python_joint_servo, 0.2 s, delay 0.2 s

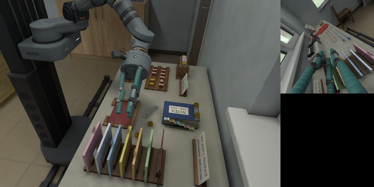R joints -36 70 56 77 -108 58 -69, 559 -424 259, -1 -91 -42, -100 1 1, 30. Torso joints 759. Base. Camera 664 -827 655, -12 77 -62, 99 17 2
arm.servo_j([-0.634, 1.218, 0.976, 1.352, -1.882, 1.016, -1.211])
arm.gripper.move(0.030)
torso.move(0.759)
base.move(0.000, 0.000, 0.000)

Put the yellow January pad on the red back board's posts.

arm.servo_j([-0.636, 1.221, 0.962, 1.350, -1.868, 1.014, -1.231])
torso.move(0.716)
